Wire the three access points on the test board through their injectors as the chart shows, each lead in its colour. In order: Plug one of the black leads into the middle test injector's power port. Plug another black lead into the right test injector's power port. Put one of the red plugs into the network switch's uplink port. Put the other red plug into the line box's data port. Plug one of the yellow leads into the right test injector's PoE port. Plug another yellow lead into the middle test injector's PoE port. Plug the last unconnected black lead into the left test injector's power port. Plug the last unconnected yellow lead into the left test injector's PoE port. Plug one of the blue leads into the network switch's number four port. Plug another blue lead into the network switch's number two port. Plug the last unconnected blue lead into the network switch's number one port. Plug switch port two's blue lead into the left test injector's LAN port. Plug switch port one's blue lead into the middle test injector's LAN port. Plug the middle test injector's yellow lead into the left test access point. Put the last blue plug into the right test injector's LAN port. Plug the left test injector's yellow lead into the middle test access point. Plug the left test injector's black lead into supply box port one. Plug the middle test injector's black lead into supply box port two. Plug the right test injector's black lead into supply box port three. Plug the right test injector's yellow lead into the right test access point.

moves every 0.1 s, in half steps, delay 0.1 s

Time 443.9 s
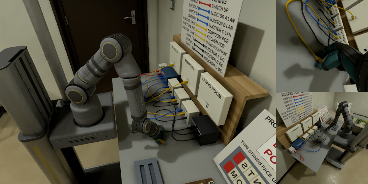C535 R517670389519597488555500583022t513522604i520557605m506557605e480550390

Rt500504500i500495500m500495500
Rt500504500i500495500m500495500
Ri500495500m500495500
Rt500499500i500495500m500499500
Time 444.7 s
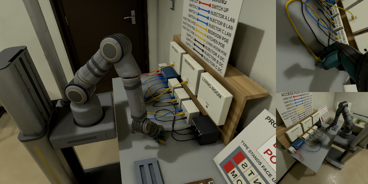C535 R517670389519597488555500583012t513526604i520550605m506550605e480550390

Rt501508498
Ri500496499
hold
Rt500507498
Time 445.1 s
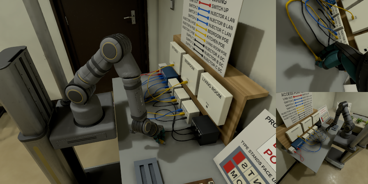C535 R517670389519597488555500583011t513527604i520551605m505550605e480550390

hold
hold
R501494498t501512496i499494498m500494497
R501488498t501517494i498492497m500492496
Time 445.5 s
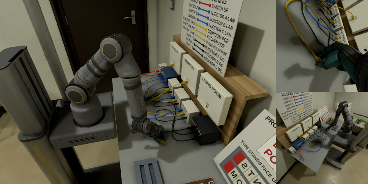C535 R517670389519597488555500583011t513527604i520550605m505550605e480550390

R502472501500496500500
R505456503500492500500m500492497
R512438507500482500500
R521426512500474500500
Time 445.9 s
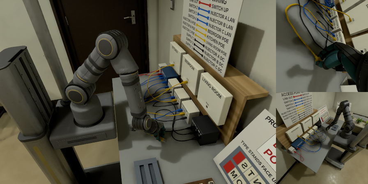C535 R518664389519597488553500585010t513528604i519550605m506550605e476547391

R531416518500464500500
R540410523500456500500
R544406527500452500500
R546406528499450502500
